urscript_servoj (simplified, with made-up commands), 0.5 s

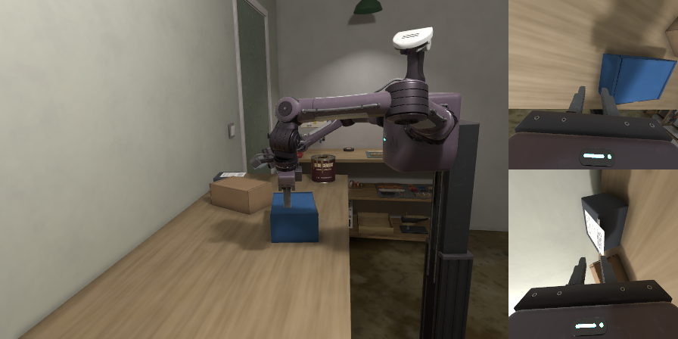R joints 83 70 -116 72 15 20 10, 694 -442 130, 88 37 -31, -34 2 -94, 26. L joints 120 54 -122 83 -77 34 -62, 533 314 186, -1 -30 -95, -2 -95 30, 30. Torso joints 940. Base. Camera 545 1281 519, 8 -97 -23, -100 -7 -5
right: servoj([1.4564, 1.2178, -2.0230, 1.2488, 0.2630, 0.3417, 0.1815])
right: rq_move(194)
left: servoj([2.0991, 0.9374, -2.1268, 1.4458, -1.3461, 0.5882, -1.0879])
left: rq_move(186)
set_torso([0.940])
set_base([0.000, 0.000, 0.0000])

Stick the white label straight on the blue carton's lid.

right: servoj([1.3384, 1.0885, -1.9870, 1.0899, 0.3385, 0.3349, 0.2326])
